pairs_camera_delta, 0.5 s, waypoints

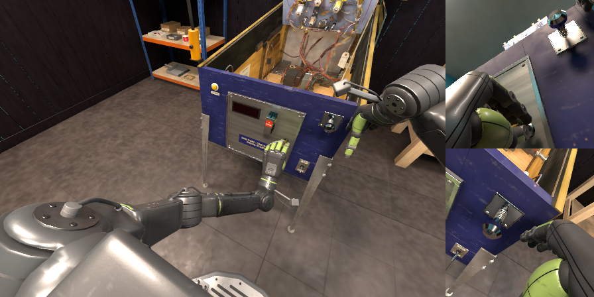R 351 -25 501, 0 70 72, 50 -62 60, 96, tips 15 -12 123, 21 106 124, 4 106 125, -13 107 122, -28 104 102. L 240 -9 691, 51 -62 60, 15 75 65, 0, tips 15 -39 125, 21 -53 126, 4 -55 126, -12 -50 122, -28 -52 110. Camera 1126, 0 -70 -72

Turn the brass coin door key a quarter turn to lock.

R: position x=+1 y=+0 z=+0 | L: position x=+0 y=-7 z=-2 rotation rx=-23.6 ry=+28.7 rz=-27.7 grip=+1 thumb thumb_x=+6 thumb_y=-38 thumb_z=-22 index index_x=-2 index_y=+20 index_z=-9 middle middle_x=+1 middle_y=+16 middle_z=-8 ring ring_x=+0 ring_y=+3 ring_z=+0 little little_x=+1 little_y=+3 little_z=+0
